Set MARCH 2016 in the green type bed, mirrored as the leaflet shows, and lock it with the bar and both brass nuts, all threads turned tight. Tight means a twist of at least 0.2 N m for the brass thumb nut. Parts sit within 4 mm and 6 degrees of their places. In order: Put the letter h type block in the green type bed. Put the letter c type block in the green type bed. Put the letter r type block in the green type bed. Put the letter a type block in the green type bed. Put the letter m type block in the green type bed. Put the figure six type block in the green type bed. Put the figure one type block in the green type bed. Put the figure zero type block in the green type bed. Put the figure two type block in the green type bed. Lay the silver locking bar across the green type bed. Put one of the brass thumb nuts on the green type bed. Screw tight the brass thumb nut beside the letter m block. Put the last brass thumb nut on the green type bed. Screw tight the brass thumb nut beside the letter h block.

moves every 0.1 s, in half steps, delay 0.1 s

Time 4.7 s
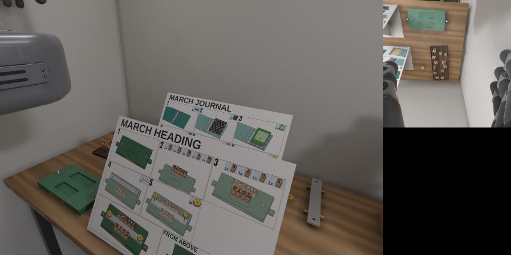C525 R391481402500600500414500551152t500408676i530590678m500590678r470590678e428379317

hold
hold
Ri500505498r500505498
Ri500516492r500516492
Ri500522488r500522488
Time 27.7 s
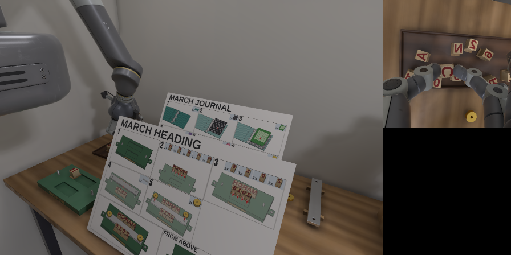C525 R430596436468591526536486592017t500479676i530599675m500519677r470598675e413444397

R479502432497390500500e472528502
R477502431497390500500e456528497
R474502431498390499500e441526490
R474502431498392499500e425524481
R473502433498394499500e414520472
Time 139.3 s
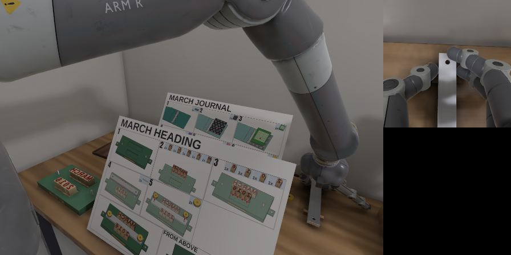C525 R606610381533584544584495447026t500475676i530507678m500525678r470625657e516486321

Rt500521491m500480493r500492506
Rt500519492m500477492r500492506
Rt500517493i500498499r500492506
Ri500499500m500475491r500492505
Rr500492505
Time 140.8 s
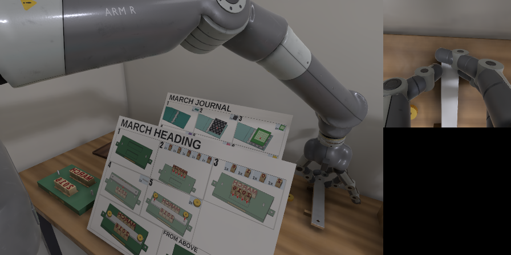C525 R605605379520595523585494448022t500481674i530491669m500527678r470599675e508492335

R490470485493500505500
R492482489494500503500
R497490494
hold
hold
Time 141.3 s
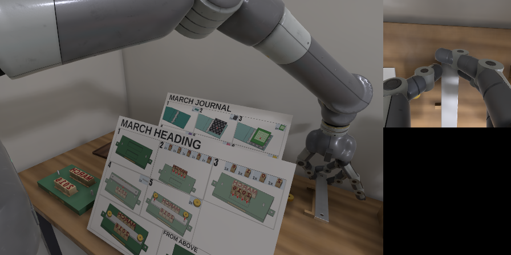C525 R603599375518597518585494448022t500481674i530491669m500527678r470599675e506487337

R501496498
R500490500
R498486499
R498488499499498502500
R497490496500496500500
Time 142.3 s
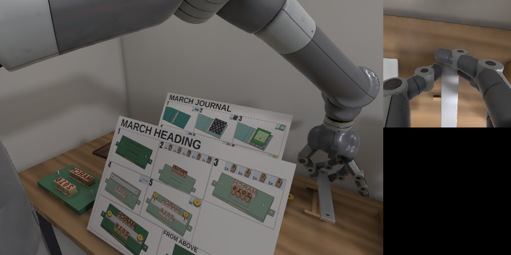C525 R601594373517597520589494454022t500481674i530491669m500527678r470599675e506481334

R480470473503480499500
R479468468504476500500
R476466464504474500500
R472462464504470500500
R466456461504466500500
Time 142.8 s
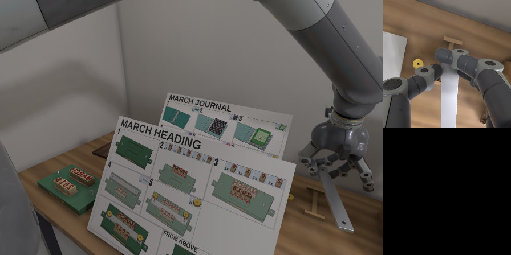C525 R596586365513595527596494473022t500481675i530491669m500527678r470599675e505468326

R462454457504464500500
R457450457505460503500
R449446459505456503500
R441444462505454503500
R432442466505450503500
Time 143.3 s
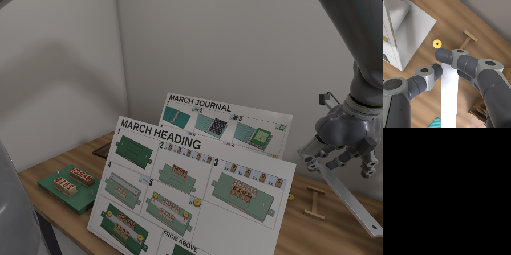C525 R584573354503594535599494509022t500481675i530491669m500527678r470599675e503452312

R424442473504446505500
R416442480504444505500
R406444488503442506500m500471489
R400446496502438505500
R395450505502438505500
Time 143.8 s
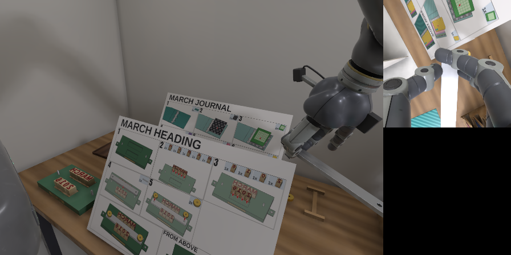C525 R561557347483592536582493557022t500481675i530491669m500527678r470599675e494439300

R392454515501438507500
R389458520501438507500
R389462524501438507500
R389466529499438506500
R389468533498438508500
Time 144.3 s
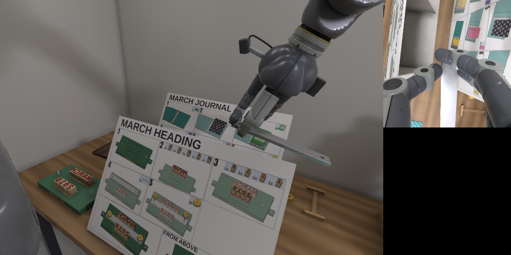C525 R531545351462590522537493593022t500480675i530491669m500526678r470599675e483430298

R387470537498438508500
R387474537499438506500
R386476539499438506500
R383478539497436505500
R384482542495436504500
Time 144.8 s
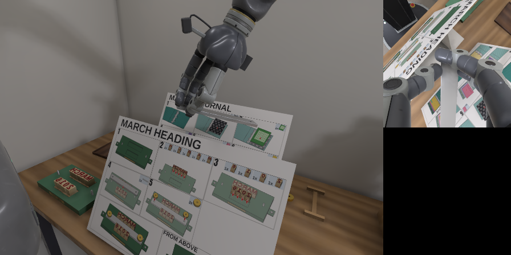C525 R500537360452588496479493598022t500480675i530491669m500526678r470599675e473426303

R382486541495436504500i500502502m500471488
R382492541497436505500
R381498540497436505500
R382508539495434504500e471514559
R383520537496434503500e469522565
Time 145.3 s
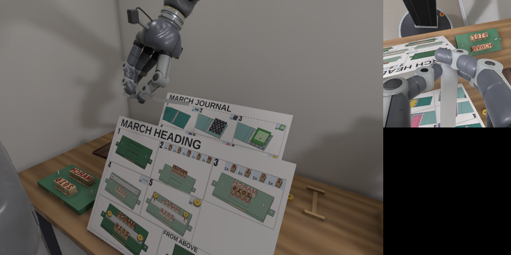C525 R468534370461585465426494567022t500480675i530491670m500526678r470599675e466427313

R384534533496434503500
R392548528496434503500
R400560526497436501500
R405572520498438499500
R417578515500442500500
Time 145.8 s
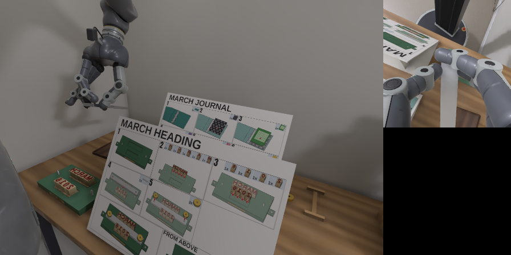C525 R438545379490582444401494510022t500480675i530491670m500526678r470599675e458436334

R430580508502446501500
R445580500502448501500
R458580493504450502500
R470578488507452504500
R484574483511456506500
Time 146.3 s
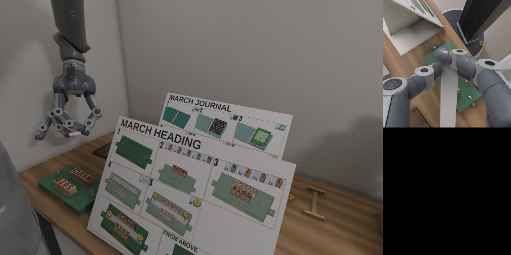C525 R420568380519582446409494458022t500480675i530491670m500526678r470599675e446449351

R499566477515462510500
R511558472517466514500
R520548472518472517500
R524540472517478518500
R527530476516484517500
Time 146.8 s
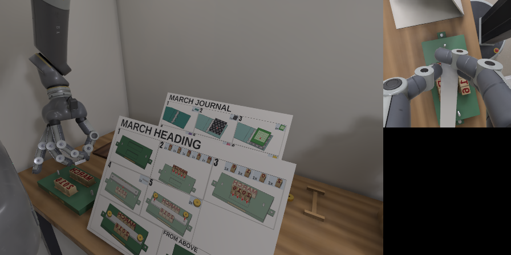C525 R421587374528590465431493428022t500480675i530491670m500526678r470599675e446450351

R527526476513486518500
R523520478509488516500
R518518483509490514500
R514514487508492511500t500517494m500470488
R513512489507494508500
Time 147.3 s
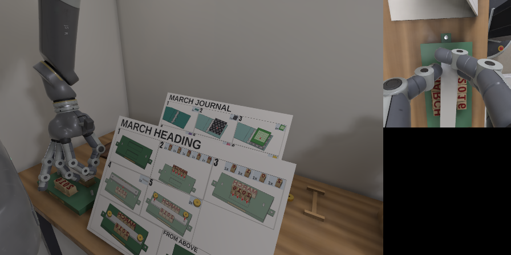C525 R427594369518596479442493419022t500480675i530491670m500526678r470599675e455446346

R509514491504496505500
R505518496503498504500
R503520499
R503516499
R500508500
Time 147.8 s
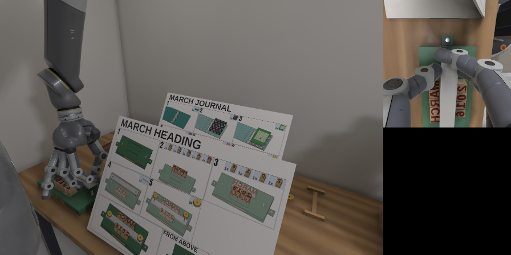C525 R429599367514598483446493416022t500480676i530491670m500526678r470599675e458447346

hold
hold
hold
R499502497501498503500
R499506497502496505500
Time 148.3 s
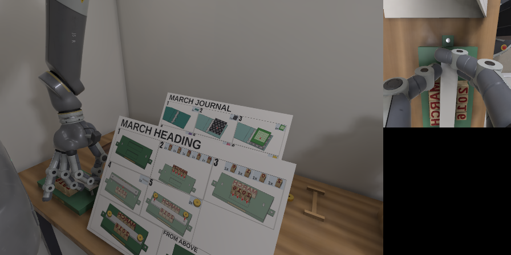C525 R429600367514598483446493416022t500480676i530491670m500526678r470599675e458448346

R501506498503496506500
R501508498503496504500
R500512500
R500514500
R500514500
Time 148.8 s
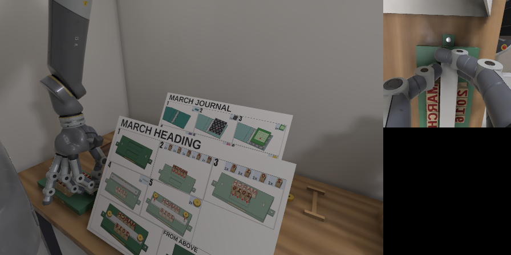C525 R428603367511598485449493415022t500480676i530491670m500526678r470599675e459449347

R500512500i500499500
R500506500
hold
hold
R500494500497500496500
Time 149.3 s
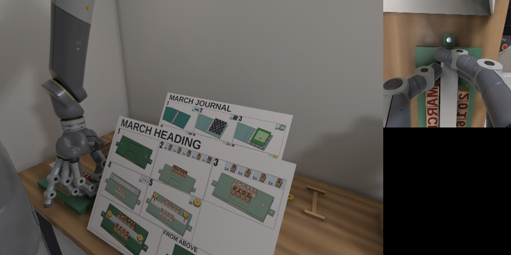C525 R428605367511598485448492415022t500480676i530491670m500526678r470599675e459451349

R497490501495500493500
R497486501493502487500
R497484501492502485500
R497484501493500487500
R497490501494500490500
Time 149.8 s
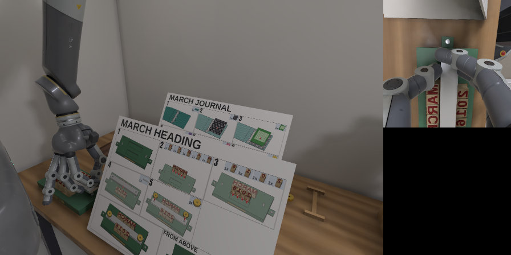C525 R428602367520596479447493415022t500480676i530490670m500526678r470599675e454450350

R500494500t500519493m500469487
hold
hold
hold
R505500498504500505500
R508498498506500510500
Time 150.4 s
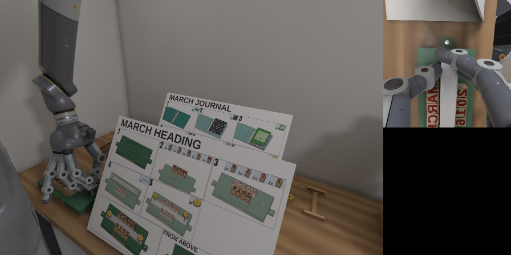C525 R428601367523595477447493416022t500480676i530490670m500526678r470599675e452451351

R509498496507500513500
R509498496507500513500
R507498495505500507500
hold
hold
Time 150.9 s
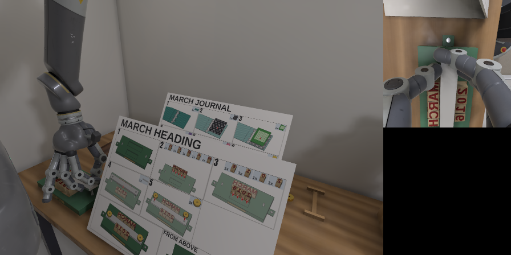C525 R428601367515597483448493415022t500480676i530489669m500526678r470599675e457448347

hold
R507498495503502506500
R508498493505502512500
R510496494506500514500
R510498494507500513500
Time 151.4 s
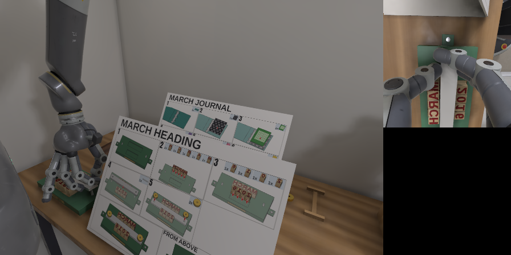C525 R428600367511598485448493415022t500480676i530489669m500526678r470599675e459447345

hold
R503498499501500503500t500515492i500500501m500492499
R497500501499500502500i500499500
Rt500498504i500516508m500506506r500525482
R501500498t500497504m500504505
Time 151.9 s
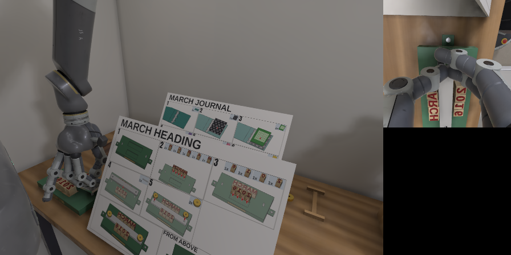C525 R429600366505599488448492415000t500491672i530490671m500509673r470599675e463446342

Rt500499503m500502504r500520485
R500500500t500501501m500497501
R500500500499500497500t500490500i500513500m500506500
R497500501496500491500t500480500i500520500m500516500
R497498501492500485500t500470499i500524500m500525500
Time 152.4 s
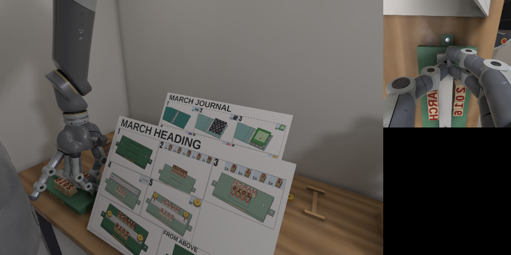C525 R430600366505599488448492415000t500489676i530508678m500512678r470625657e463445342

R496494503492500482500t500477499i500518500m500517500
R497494501494500486500t500490500m500508500
Rt500499500m500501500
Rt500502501
hold
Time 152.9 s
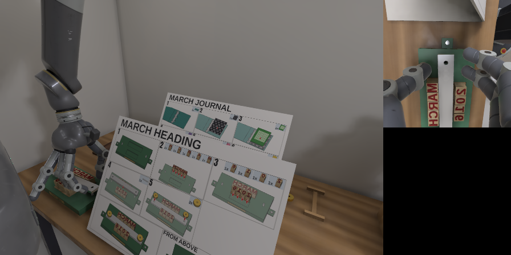C525 R429599366517597482447494415047t500463675i530533678m500534678r470625657e456446346

hold
R498510499t500501500
R497518496
R497522494
R497522494
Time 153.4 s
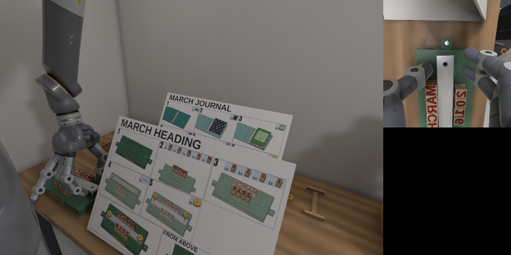C525 R429602366517597482447494415045t500464676i530533678m500533678r470625657e456448347

R497514494
R497504496
R498500495
R497500494
R497500494
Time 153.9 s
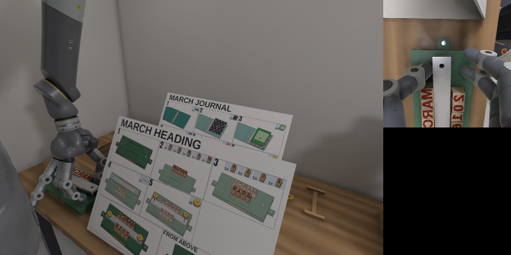C525 R428604364517597482447494415045t500464676i530533678m500533678r470625657e454450349

R497500494
R497500494
hold
hold
R500496500
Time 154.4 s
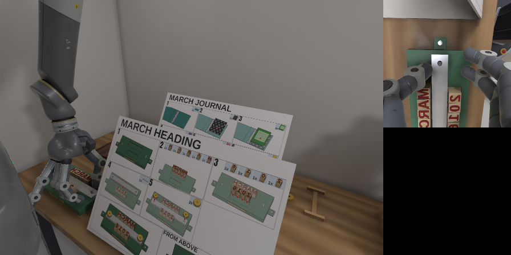C525 R427604363517597482447494415045t500464676i530533678m500533678r470625657e454450349

R503486504497500496500
R504476509494500490500
R502468513487500477500
R499462511481500467500
R497466510480500469500
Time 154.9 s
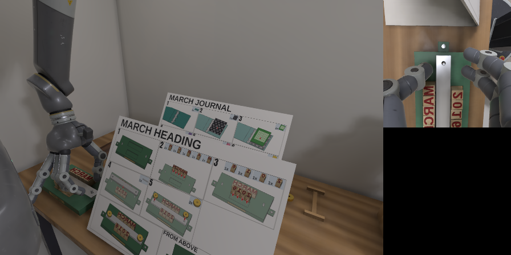C525 R428598365528593476446494416045t500464676i530533678m500533678r470625657e450449349

R499474506485500474500
R499486502492500485500
hold
R500500500
hold
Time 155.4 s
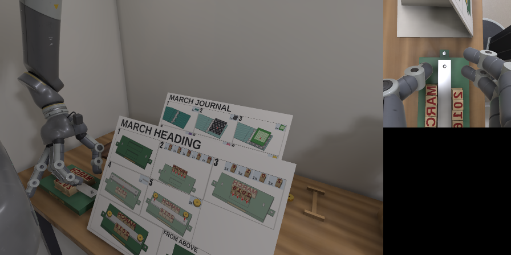C525 R428593366541585468446495416045t500464676i530533678m500533678r470625657e440451353

hold
Rt500492503i500512503m500508503
Rt500473506i500538503m500526505
Rt500455503i500573489m500544502
Rt500453497i500567483m500544497
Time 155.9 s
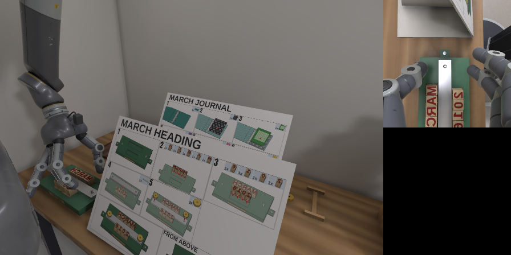C525 R428593366542585468446495416078t500449681i530559682m500551683r470625657e440451353

Rt500469495i500544482m500531495
Rt500484496i500519489
Rt500490496i500512490
Rt500494498i500508493
Rt500501499i500506495m500497500
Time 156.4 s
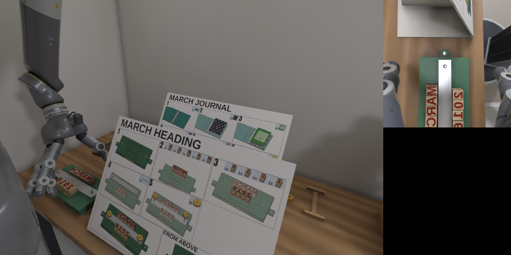C525 R428593366542585468446495416152t500409677i530620660m500590678r470625657e440451353

R503500504t500511500m500489500
R504500509m500489500
R506500519501500503500t500510499m500490499
R508500527503500504500t500508499m500490499
R512500536504500505500t500507499m500489499
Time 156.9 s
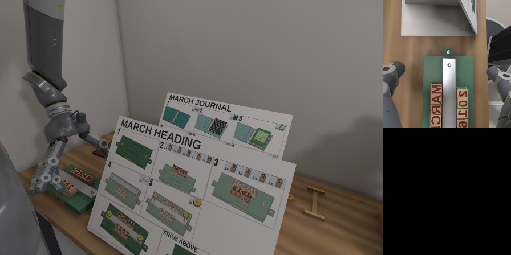C525 R429593369541586468446495416131t500421676i530625657m500575678r470625657e441452353

R517500545505500507500t500507500m500488500
R520500556507500508500t500507500m500487500
R523500567507500508500t500507500m500487500
R526500575508502511500t500508500m500488500
R527500580509502512500t500509500m500488499
